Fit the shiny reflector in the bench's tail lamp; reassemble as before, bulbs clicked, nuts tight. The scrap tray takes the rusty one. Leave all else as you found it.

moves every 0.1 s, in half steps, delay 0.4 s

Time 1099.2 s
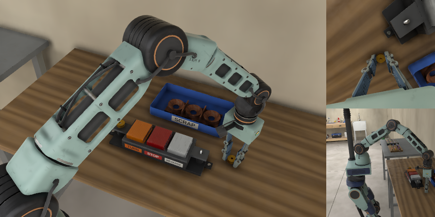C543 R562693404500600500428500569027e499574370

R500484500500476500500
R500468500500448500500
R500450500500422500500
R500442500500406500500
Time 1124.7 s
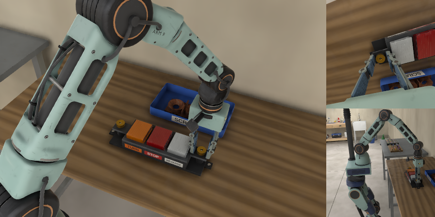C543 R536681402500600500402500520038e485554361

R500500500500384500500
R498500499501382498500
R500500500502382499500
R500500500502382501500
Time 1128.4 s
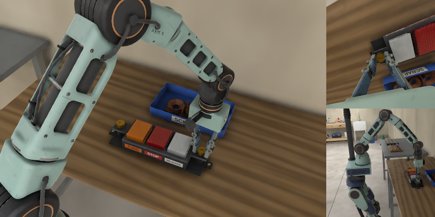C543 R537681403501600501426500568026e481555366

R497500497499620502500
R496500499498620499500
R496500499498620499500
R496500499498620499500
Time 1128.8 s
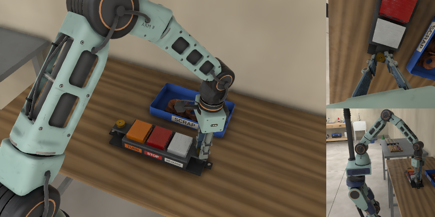C543 R537681402501600500495500600026e477556370

R496500499500620500500
R498500499500620500500
R498500499500622500500
R498500499498622499500
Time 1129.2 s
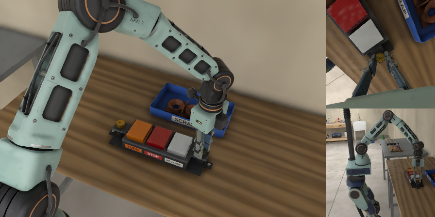C543 R536681402500600500582499558026e469560379

R498500499498622499500
R500500500500614500500
R500500500500598500500
R500500500498568499500
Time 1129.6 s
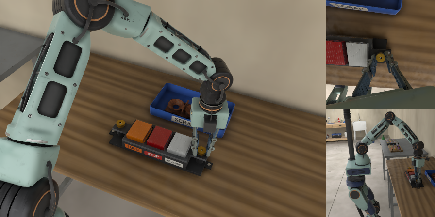C543 R536681402500600501596500473026e464565386

R500500500499532498500
hold
R501500498500504500500
hold
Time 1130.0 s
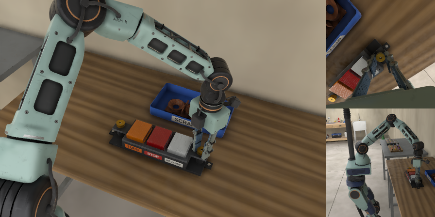C543 R536681403499600501552501415026e461570391

R501500498500502500512
hold
hold
hold
hold
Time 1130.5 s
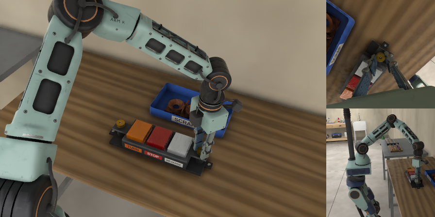C543 R536681403500600500546500411026e460570391

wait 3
R499484502
R499454502
R496422499500500500540
R490396491500500500540
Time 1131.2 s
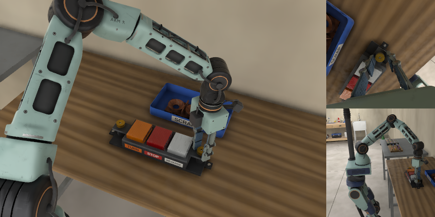C543 R536681402500600500545500411038e460570391

R475388478500500500540
R458396465500500500540e444442450
R452414459499500502540
R460442465498500501536
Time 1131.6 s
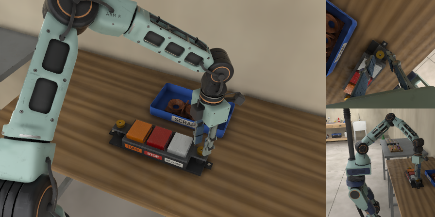C543 R535669402500600500545500411043e456562386

R475468478
R488488492
hold
hold
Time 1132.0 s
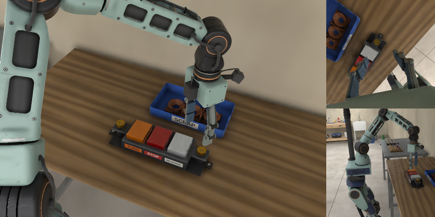C543 R528650396501600501545501411089e447553378

hold
hold
hold
hold
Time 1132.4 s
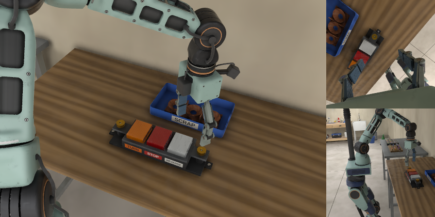C543 R525646393500600500545500411111e443550374

hold
hold
hold
hold
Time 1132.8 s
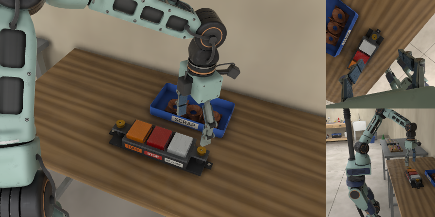C543 R525646393500600500545500411111e443550374

hold
hold
hold
hold
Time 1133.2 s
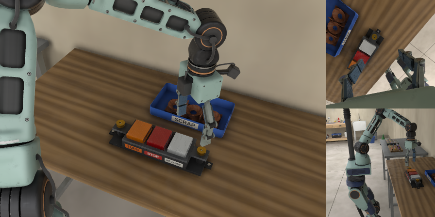C543 R525646393500600500545500411111e443550374

done
